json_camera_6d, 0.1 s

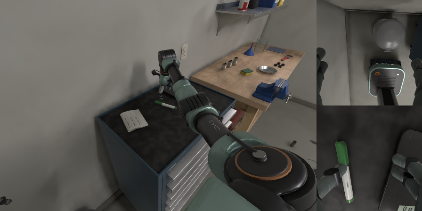R 36 -76 895, -1 62 78, 46 -69 56, 70, tips 0 -44 145, 12 43 146, -12 43 147. L -596 376 507, 0 79 61, 70 -44 56, 126, tips 0 75 145, 12 -74 147, -12 -74 147. Camera 1515, 0 -79 -62
{"right": {"position": [0.036, -0.076, 0.895], "rotation": [-0.889, -0.366, 0.276, 0.458, -0.690, 0.560], "gripper": 0.070, "thumb": [0.000, -0.044, 0.145], "index": [0.012, 0.043, 0.146], "middle": [-0.012, 0.043, 0.147]}, "left": {"position": [-0.596, 0.376, 0.507], "rotation": [-0.710, -0.433, 0.555, 0.704, -0.435, 0.561], "gripper": 0.126, "thumb": [0.000, 0.075, 0.145], "index": [0.012, -0.074, 0.147], "middle": [-0.012, -0.074, 0.147]}}

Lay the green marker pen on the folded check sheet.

{"right": {"position": [0.037, -0.062, 0.889], "rotation": [-0.887, -0.369, 0.280, 0.461, -0.659, 0.593], "gripper": 0.047, "thumb": [0.000, -0.031, 0.145], "index": [0.012, 0.031, 0.146], "middle": [-0.012, 0.031, 0.147]}, "left": {"position": [-0.596, 0.376, 0.507], "rotation": [-0.710, -0.434, 0.554, 0.704, -0.436, 0.561], "gripper": 0.126, "thumb": [0.000, 0.075, 0.145], "index": [0.012, -0.074, 0.147], "middle": [-0.012, -0.074, 0.147]}}
